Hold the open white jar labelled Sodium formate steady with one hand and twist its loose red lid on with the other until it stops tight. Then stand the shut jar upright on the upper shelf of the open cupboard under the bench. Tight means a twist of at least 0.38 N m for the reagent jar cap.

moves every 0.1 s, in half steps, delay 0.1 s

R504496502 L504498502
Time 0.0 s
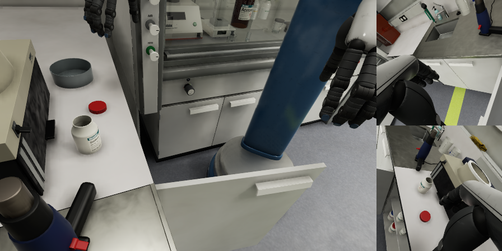C543 R452562435501600500460500408136t521485675i530648677m506649678r482650673l460647646e559510505 L578553343501600500539500592136t521515675i530352677m506351678r482350673l460353646e703503383

hold
Ri501500500m501500500r500485502l500497502
Ri503500500m502500500r501441491l502469509
Ri503500500m503500500r502417458l509424494
Rr503432425l510415454
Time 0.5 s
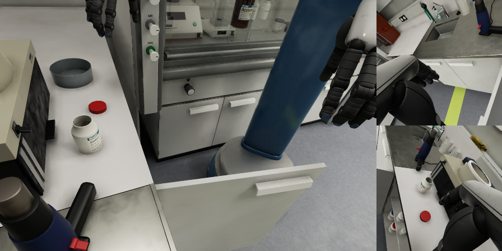C543 R452562435501600500460500408136t521485675i532648677m507649678r483605669l462624654e560510505 L578553343501600500539500592136t521515675i530352677m506351678r482350673l460353646e703503383

Rr502471436l506448436
R503498500r501495468l501487452
Rl500501483
Rr501500497l501500495
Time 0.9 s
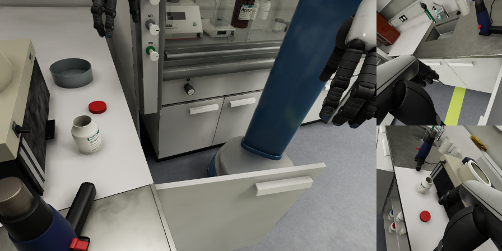C543 R452562435501600500460500408136t521484675i533648677m509649678r485557596l469554590e560510505 L578553343501600500539500592136t521515675i530352677m506351678r482350673l460353646e703503383

Rl501500497
Li501500500m501500500r500515502l500503502
Rl501501498 Li503500500m502500500r501559491l502531509
Rl501501498 Li503500500m503500500r502583458l509576494
Lr503568425l510585454
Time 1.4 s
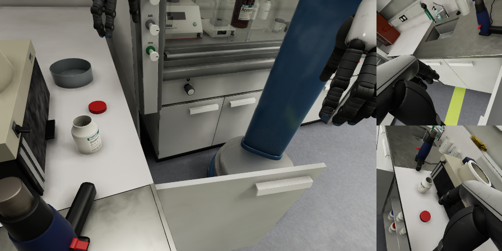C543 R452562434501600500460500408136t521484675i533648677m509649678r486557594l470554586e559510505 L578553343501600500539500592136t521515675i531352677m507351678r482376674l461363651e703503383

Lr502530436l506552436
Rl500500499 Ll501513452
Lr501500492l500499483
Ri501498501 Li501502501r501500497l501498492
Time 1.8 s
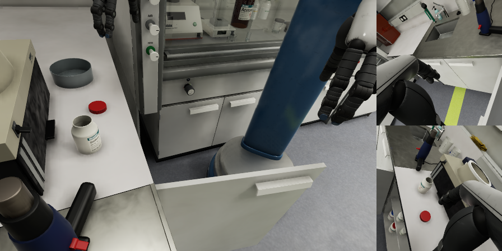C543 R452562435501600500460500408136t521484675i533648677m509649678r486557594l470555585e559510505 L578553343501600500539500592136t521516675i533352677m509351678r485443597l469446593e703503383

R502498499500502500500t500504501i501493501m500496500 L500500500t500496501i501507501m500504500
R502502493499506498500t500507502i500490501m500493500 L494502499501500504500t500493502i500510501m500507500
R500510484498512497500t500509501i500490500m500490500e497502487 L485506497501502507500t500491501i500510500m500510500
R499518473496518495500t500510501i500491500m500490500e492500493 L476512496503502510500t500490500i500509499m500510500
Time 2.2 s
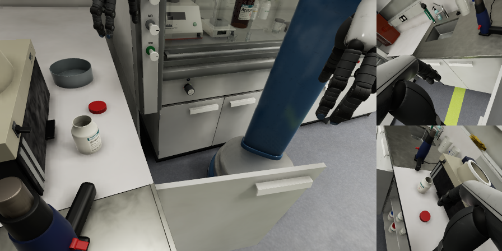C543 R451562434501600500459500409134t521488676i534640678m509645678r486557594l470555584e560511504 L577553343500600500539500592133t521512676i534360678m509355678r486443594l470444585e703503383

R494524464495526494500t500510500i500490500m500490500e487498500 L465516492506502513500t500490500i500510500m500510500
R493528457494530492500t500510500i500490500m500490500e491498492 L457520491507502518500t500490500i500505500m500511500
R494532454491534492500t500509500i500496500m500489500e493500482 L453522489507502518500t500495500i500505500m500505500
R496534450491536492500t500503500i500497500m500495500e498504476 L453524489508502519500t500496500i500504500m500505500
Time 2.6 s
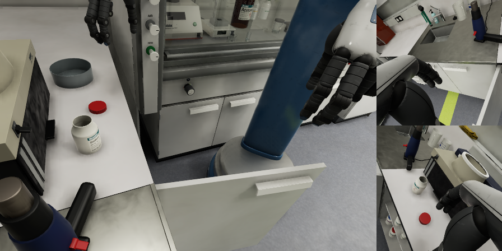C543 R450567428506600497446501416110t522500677i534629678m509634678r486557594l470555584e558510503 L571556342493600504540499592111t522501677i534371678m509367678r486443594l470444585e700503384

R497536451492536493500t500502500m500496500e500504474 L453524489508502519500t500496500m500504500
R497534448491534495500t500502500e498502478 L454524488506502521500t499500500i500501500m500501500
R497532451489536496500e495500484 L453524489506502521500t500490500i500505500m500504500r500499498l500500498
R497534451489536496500t500502500e493500485 L453524489506502521500t500499500i501500500m500501500r500499500l500501500
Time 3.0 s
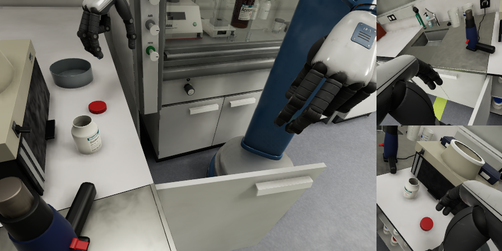C543 R448576416512599488425501434097t522506677i533625678m509625678r486557594l470555584e557511499 L558562339480598510543499590099t521494677i534375678m509374678r486443594l470444585e695503384

R495534453489536496500t500502500i500498500m500498500e492502481 L451524490506502521500t500497500i500501500m500503500l501500500
R497534451488536497500t500512500i500493500m500493499r499501497l500501497e494502477 L452522488506502521500t500503500i500497500m500499500l500500501
R497534451488536497500t500500499i500500499m501500500r499500500l500501500e496502470 L450524489508500519500
R497534451489536499500t500498499i500502499m500503500r500500501l500500501e498502463 L452524488508500519500i500499500
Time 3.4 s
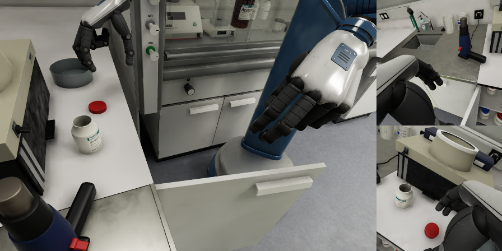C543 R447582407512597480412501452093t522509677i533623678m509623678r486557594l470555584e556511496 L548567338470594516545499590093t521491677i534376678m509376678r486443593l470445584e690503384

R497534451489536499500i500504500e501504456 L453526489508502519500
R498534450487536500500m500501500e504504451 L454524488506502521500
R500534452487536500500e506502444 L452522488508500519500
R500534452488536502500e508502437 L451524490508500519500
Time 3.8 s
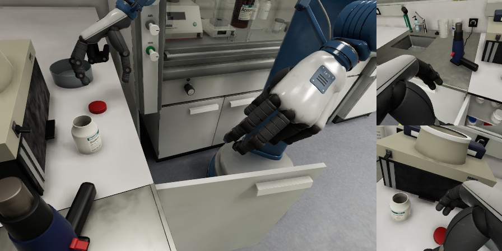C543 R445590396509595469403501476094t522509676i534624678m509624678r486557594l469555585e556512489 L536573335460589522546499589096t521492677i534375678m509375678r486442593l469445585e682501382

R500534452488536502500e508500430 L450524489508502519500
R498536450488536502500e513500418 L453526489507502518500
R499532454490532503500e521496404 L456522487507500518500
R502526458490528503500e527494399 L463520492507500515500e435458467
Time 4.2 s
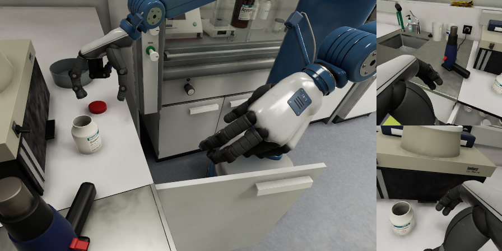C543 R444598385501591459400501500094t522509676i534624678m509624678r486557594l470555585e558512477 L525578334449581529549499587096t521492677i534375678m509375678r486442593l469445585e671496379

R503518469493522503500e522490413 L474512493504500512500e446456464
R505512481497516502500e513492433 L487506493502498506500e456464471
R505504491500510503500 L495500497e469476484
Le478484492
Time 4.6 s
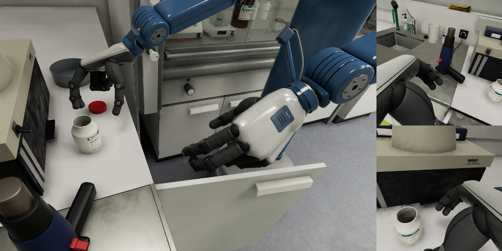C543 R443604377492588454402501519094t522509676i534624678m509624678r486557594l470555585e563511462 L516583331442575533549500587096t521492677i534375678m509375678r486442593l469445585e662489373

L504496505500500500500
hold
R503498500 L505496503
hold
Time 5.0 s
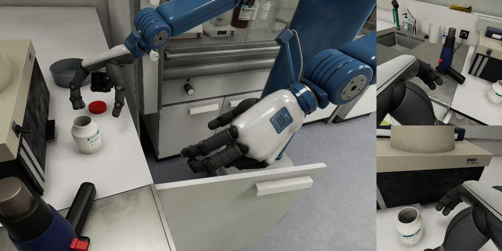C543 R443604376490588454402500521094t522509676i534624678m509624678r486557594l470555585e564511460 L516583331442574533549500587096t521492677i534375678m509375678r486442593l469445585e660488372

hold
R504496502
L504494505
R505494503 L506492508
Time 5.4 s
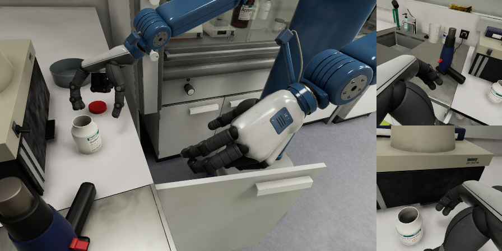C543 R443604376490588454402500521094t522509676i534624678m509624678r486557594l470555585e564511459 L516583331442574533549500587096t521492677i534375678m509375678r486442593l469445585e660488372

R507492505 L507490509
hold
hold
hold
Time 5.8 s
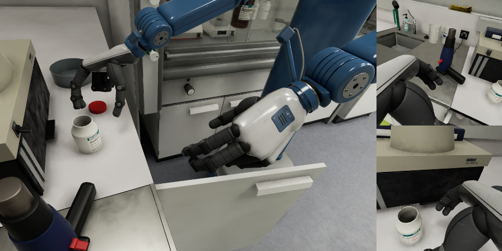C543 R443603377490588454402500521094t522509676i534624678m509624678r486557594l470555585e565511460 L516582331442574533549500587096t521492677i534375678m509375678r486442593l469445585e662489373

hold
hold
hold
Le493500498
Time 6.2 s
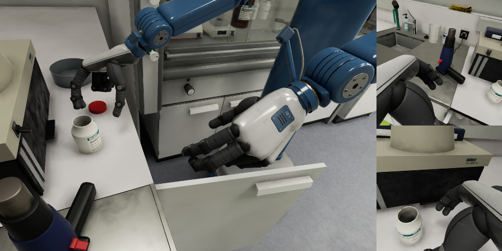C543 R443603376490588454402500521094t522509676i534624678m509624678r486557594l470555585e565511460 L516582331442574533549500587096t521492677i534375678m509375678r486442593l469445585e662489373

R504494502
Re493508498 Le498506497
Le498508497
Re495514497 L504496505e501514494
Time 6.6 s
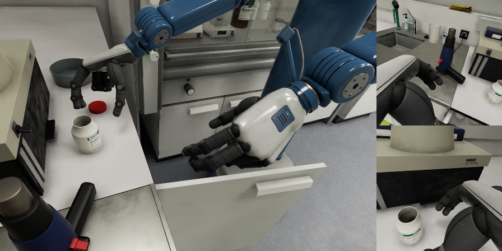C543 R443603376490588454402500521094t522509676i534624678m509624678r486557594l470555585e565512461 L516582332442574533549500587096t521492677i534375678m509375678r486442593l469445585e663491373

Re496516495 Le501514494
Re496518498 Le502514493
Re496520498 Le504518492
Re499524498 Le504520492
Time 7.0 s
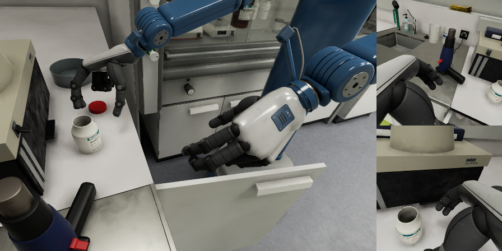C543 R443603377490588454402500521094t522509676i534624678m509624678r486557594l470555585e566516462 L516582332442575533549500587096t521492677i534375678m509375678r486442593l469445585e665495373

Re499526498 Le504522492
Re497528500 Le505524491
Re497530500 Le505526491
Re497532500 Le507528489
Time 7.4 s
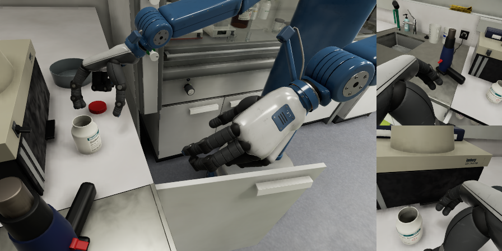C543 R443603376490588454402500521094t522509676i534624678m509624678r486557594l470555585e567522463 L516582332442574533549500587096t521492677i534375678m509375678r486442593l469445585e668502373

Re497534500 Le506528488
Re497536500 L502496503e506530488
Re497538500 Le506532488
Re497540500 Le506532488
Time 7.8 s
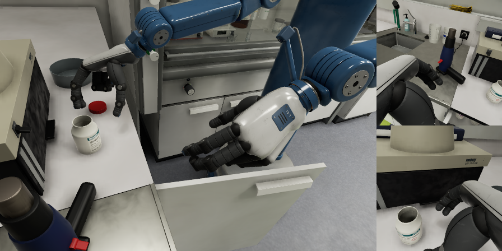C543 R443603377490588454402500521094t522509676i534624678m509624678r486557594l470555585e569529464 L516582332442575532549500587096t521492677i534375678m509375678r486442593l469445585e671509372

Re496540498 Le504534486
Re498542497 L502496503e504534486
Re498542497 Le503534485
Re496542498 Le503534485
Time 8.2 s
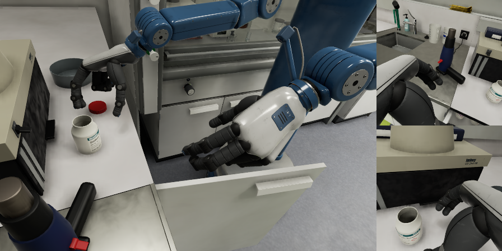C543 R443603377490588454402500521094t522509676i534624678m509624678r486557594l470555585e570538465 L516582332442575532548500587096t521492677i534375678m509375678r486442593l469445585e674517370

Re495542497 Le503534485
R501496502e495542497 Le502534486
Re493542495 Le500532484
Re493542495 Le500532484
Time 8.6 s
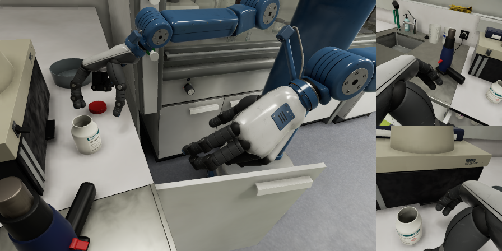C543 R443603377490588454402500521094t522509676i534624678m509624678r486557594l470555585e570547466 L516582332442575532548500588096t521492677i534375678m509375678r486442593l469445585e676526368

R504496502e493542495 Le500532484
Re492542493 Le497532484
Re492542493 Le497532484
Re491542492 Le497532484
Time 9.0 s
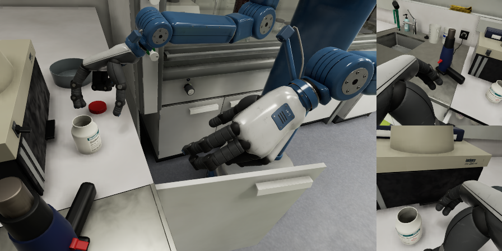C543 R443603377490588454402500521094t522509676i534624678m509624678r486557594l470555585e570556466 L516581332442574532548500587096t521492677i534375678m509375678r486442593l469445585e677533366

Re490542490 Le497532484
Re490542490 Le497532484
Re490542490 Le496532485
Re488540489 Le496530485
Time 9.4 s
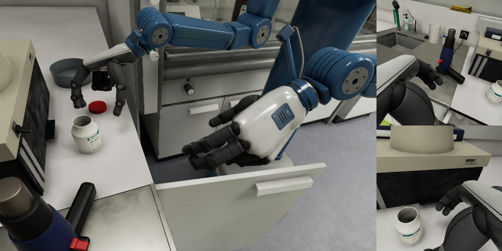C543 R443603377490588454402500521094t522509676i534624678m509624678r486557594l470555585e570565465 L516581332442574532548500588096t521492677i534375678m509375678r486442593l469445585e678541364

Re487540490 Le495530484
Re487540490 Le495530484
Re486540488 Le493530485
Re487540487 Le493530485
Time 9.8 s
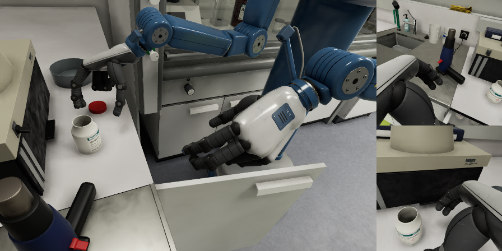C543 R443603377490588454402500521094t522509676i534624678m509624678r486557594l470555585e568574464 L516582332442575532548500588096t521492677i534375678m509375678r486442593l469445585e678548361

Re487540487 L501498502e493530485
Re486540486 Le493528485
Re484538487 Le493528485
Re484538487 Le493528485
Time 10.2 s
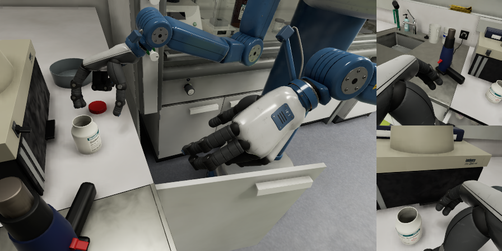C543 R443603376490588454402500521094t522509676i534624678m509624678r486557594l470555585e567583462 L516582332442574532548500588096t521492677i534375678m509375678r486442593l469445585e677555359

R503498500e484538487 Le493528485
Re483538485 Le492528486
Re483538485 Le492528486
R502498503e483538485 Le492528486
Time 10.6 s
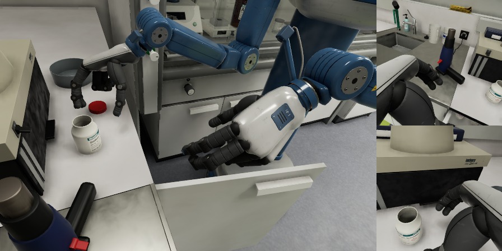C543 R443603376490588454402500521094t522509676i534624678m509624678r486557594l470555585e564591460 L516582332442574532548500587096t521492677i534375678m509375678r486442593l469445585e677562356

Re482536484 Le490526485
Re483530485 Le492522486
Re483526485 Le491518489
Re484522487 Le493516491
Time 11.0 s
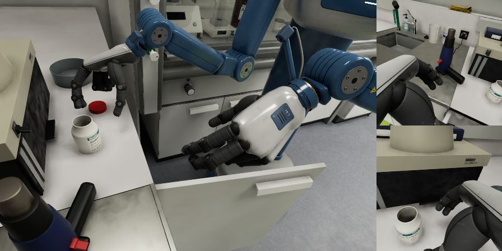C543 R443603377490588454402500521094t522509676i534624678m509624678r486557594l470555585e562599458 L516582332442574532548500587096t521492677i534375678m509375678r486442593l469445585e676568354

Re487520487 Le493516491
Re488518489 L502498503e494514492
Re488516489 Le494512492
R503498500e490514490 Le492510493
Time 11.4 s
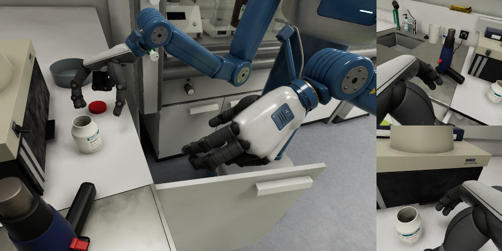C543 R443603377490588454402500521094t522509676i534624678m509624678r486557594l470555585e560603456 L516582332442574532549500587096t521492677i534375678m509375678r486442593l469445585e675571352

Re490512490 Le493510495
hold
Re492508493 Le495506497
hold
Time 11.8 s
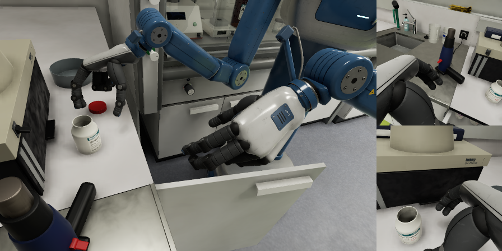C543 R443603376490588454402500521094t522509676i534624678m509624678r486557594l470555585e559606455 L516582332442574533549500587096t521492677i534375678m509375678r486442593l469445585e674573351

Re494508492 L503500500e495506497
hold
hold
hold
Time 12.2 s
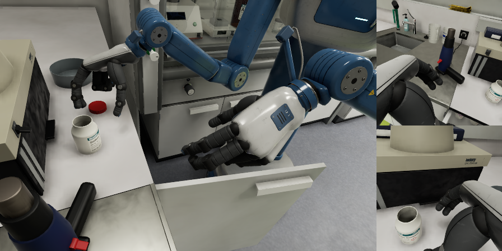C543 R443603377490588454402500521094t522509676i534624678m509624678r486557594l470555585e558608455 L516582332442574533549500587096t521492677i534375678m509375678r486442593l469445585e674575351

hold
Rt500502500
R502500496t500506500i500496500m500496500e488498504 L498504501500500503500
R500504490i500495500m500495500e479498512 L492512499501502504500
R498508481i500495500m500495500e468498518 L480526498503502507500
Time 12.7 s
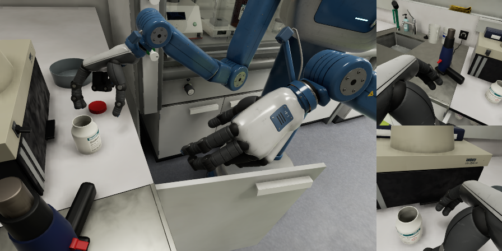C543 R443603376490588454402500521088t522513676i533622678m509622678r486557594l470555585e557608455 L516583332441574533549500587096t521492677i534375678m509375678r486442593l469445585e674575351

R497512471t500504500i500498500m500499500e461494521 L471536493506502511500
R497516461t500511500i500496500m500496500r500500497l501501497e455492521 L463548492508502514500
R493516457t500499500i500499500m500499500r499500500l501500500e453488517 L460554488508500514500
R492518455r500500501e453488509 L456560489508500517500
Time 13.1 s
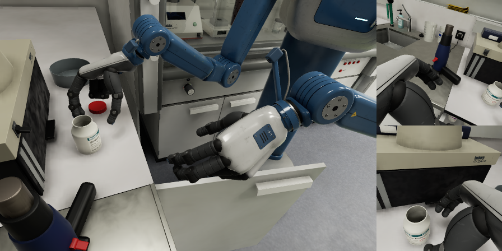C543 R442607369490589455402500521075t522521676i533617678m509617678r486557592l470556583e551607460 L508591331437568538551500586096t521492677i534375678m509375678r486442593l469445585e671577354

R493518457e467488493 L456558489508500517500
R496516460e484490480 L461554490507500515500
R497512464t500502500i500498500m500498500 L467544491506498513500
R499508473t500506500i500495500m500495500 L478532492503498510500
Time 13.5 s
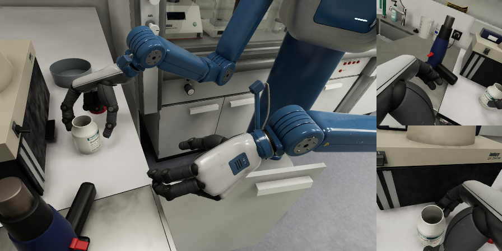C543 R440611360490589455402500521082t522515676i533618678m509618678r486557594l470555585e544605460 L498602329432559543553500585096t521492677i534375678m509375678r486442593l469445585e665579358

R500504484t500510500i500491500m500492500 L486520496503498507500
R501500494t500511500i500490500m500490500 L496508498
Rt500511500i500489500m500489500
Rt500509500i500502500m500495500
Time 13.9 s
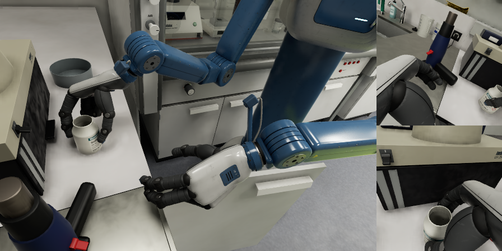C543 R439613357490588454402500521061t522526676i534608678m509608678r486557594l470555585e544604457 L495606328429555544553500585096t521492677i534375678m509375678r486442593l469445585e662579359

R504496502t500507499i500497499m500498499r500500498l500500499
Rt501522496i499489498m500491497r500500496l500500497
Rt502535491i498481496m499483494r500500496l501500496
Rt503535490m499482494r500500496l501501496
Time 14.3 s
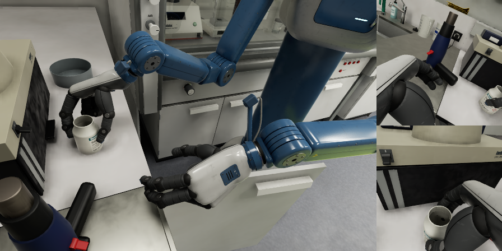C543 R440613357490588454402500521057t522528676i534607678m509607678r486557592l470555583e544604457 L495606328429555544552500585096t521492677i534375678m509375678r486442593l469445585e662579360

R503494500t503538489i498479496m499479494r500500496l501501496
R503488500r500500496l501501496
R504484502r500501496l500501497
R510480500r499501496l500501497e487494500
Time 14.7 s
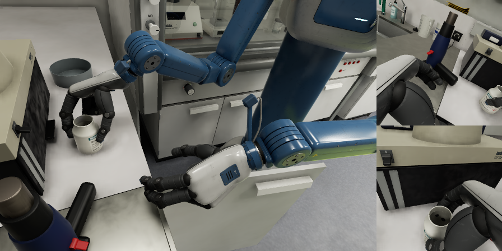C543 R440612357490588454402500521055t522529676i534605678m508606677r486557586l470557577e544604457 L495606328429555544552500585096t521492677i534375678m509375678r486442593l469445585e662579360

R521480494e482494507
R536482487r499501496l500501497e483496511
R552486482e498500501
R564492477e518504491
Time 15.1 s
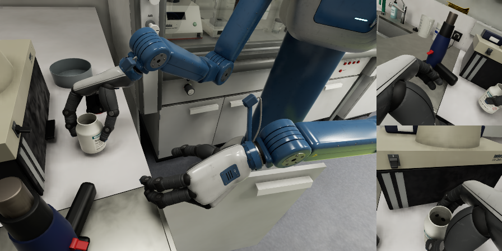C543 R443609355490588454402500521055t522529676i534605678m508606677r486558582l469558574e542604459 L495606328429555544552500585096t521492677i534375678m509375678r486442593l469445585e662579360

R568494473r500502499l500501499e510504497
R572496471e497500505
R566496473e502500499
R557500478r500502499e511502491
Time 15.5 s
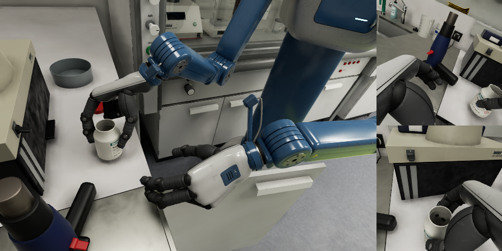C543 R458609349489588454402499521055t522529676i534605678m508606677r486560580l469559573e544605460 L495606328429555544552500585096t521492677i534375678m509375678r486442593l469445585e662579360

R546502481e500500497
R530506489e485496507
R517508496e479494509 L501496502
R508510501e485496507
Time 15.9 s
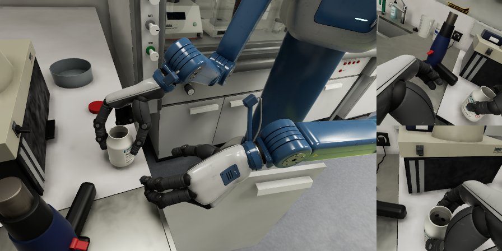C543 R466610346489588454402499521055t522529676i534605678m508606677r486561579l469559572e545605461 L495606328429555544552500585096t521492677i534375678m509375678r486442593l469445585e662579360

R503506500
R503502500
R503500500
hold
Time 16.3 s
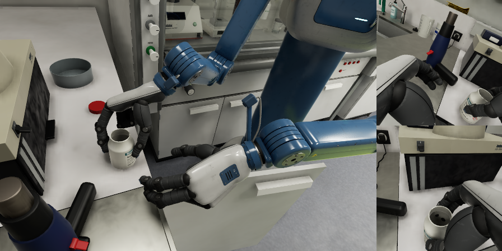C543 R466613346490588454402500521055t522529676i534605678m508606677r486561579l469559572e544605463 L495606328429555544552500585096t521492677i534375678m509375678r486442593l469445585e662579360

hold
R502496503
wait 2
L504496502
R503496500
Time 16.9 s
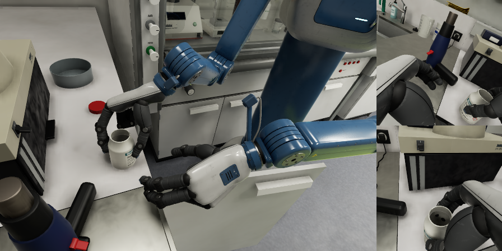C543 R466613346490588454402500521055t522529676i534605678m508606677r486561579l469559572e544605463 L495606328429555544552500585096t521492677i534375678m509375678r486442593l469445585e662579360

L503498500
L503498500
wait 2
R501496502
R501498502t501529493i498485497m500484496
Rt500510498i499495499m500495499
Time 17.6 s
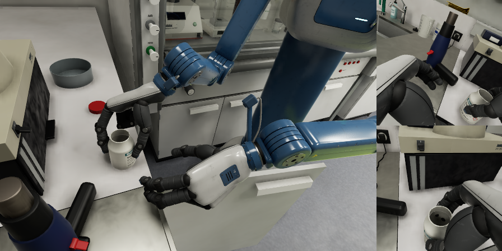C543 R466613346490588454402500521055t522529676i534605678m508606677r486561579l469559572e544605463 L495606328429555544552500585096t521492677i534375678m509375678r486442593l469445585e662579360

R503498500t500499500i500501500m500501500
hold
Ri500501500m500501500
Rt501500500i500501500m500501500
Rt500498500i500503500m500503500
Rt500492500i500507500m500507500r500498503l501498503
Rt499489500i499509500m500509500r500496505l501497504
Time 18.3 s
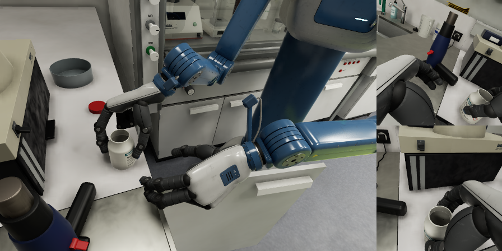C543 R466613345490588454402500521061t522526676i534608678m508609678r486561579l469559572e544605463 L495606328429555544552500585096t521492677i534375678m509375678r486442593l469445585e662579360

Ri499508500m501508500r500497510l501497508
Rt500496500i500503500m501503500
Rt500499500r500500506l501499505
R502496503t500499500i500501500r500500503
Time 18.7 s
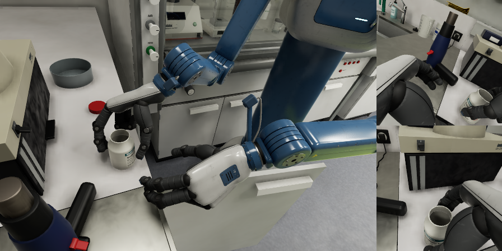C543 R466613345490588454402500521081t521516676i534617678m509618678r486558589l469556580e544605463 L495606328429555544552500585096t521492677i534375678m509375678r486442593l469445585e662579360

R505494509t500497500i500503500m500502500r500500503l500500503
R508492519l500500502
R510488535r500500502l500500502
R513482551
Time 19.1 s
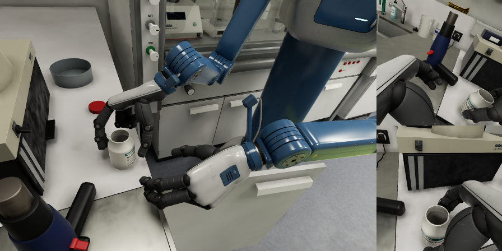C543 R467612348490588454402500521085t521513676i534620678m509620678r486558593l470555584e544606464 L495606328429555544552500585096t521492677i534375678m509375678r486442593l469445585e662579360

R507478566502502499500e496504539
R500478574506504498500t500502500i500498500m500498500
R484480577510508497500t500505500r500500499l501500499
R466482576516510495500t500502500m500499500r500499500l501500500
